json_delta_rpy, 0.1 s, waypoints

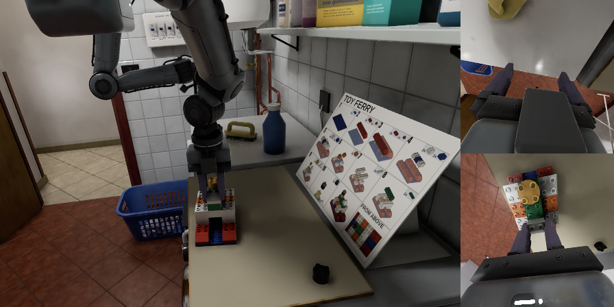R 243 -282 111, 0 0 -100, 99 -16 0, 30. L 293 260 136, 0 0 -100, 0 -100 0, 94. Base. Camera 205 -878 474, 13 91 -40, 98 -17 -7

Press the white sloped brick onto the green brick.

{"right": {"position": {"x": 0.1, "y": 0.0, "z": -0.1}, "rotation": {"roll": 0.2, "pitch": 0.1, "yaw": -0.2}, "grip": 0.42}, "left": {"position": {"x": 0.7, "y": -0.2, "z": 0.8}}, "base": {"forward": 0.0, "left": 0.1, "turn_left": 0.0}}
